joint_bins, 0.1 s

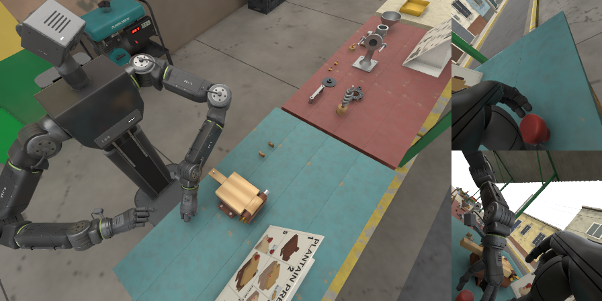R joints 7 64 -24 124 119 -24 -61, 430 -137 175, 31 59 -74, 35 65 67, 37, tips 13 5 105, 13 73 106, 5 37 62, -8 34 56, -18 33 50. L joints 74 28 -102 101 55 -39 27, 467 -25 35, -1 0 -100, -50 87 1, 46, tips 12 -10 104, 20 -69 105, 5 -68 105, -9 -34 55, -18 -33 50. Torso joints 779. Base. Camera 833 -83 923, -42 34 -84, 74 67 -9

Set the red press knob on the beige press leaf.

128 128 128 128 128 128 128 117 128 128 128 128 128 128 128 128 128 128 128 128 128 128 128 128 128 128 128 128 128 128 145 128 128 128 128 128 128 128 128 128 128 128 128 128 128 128 128 128 128 128
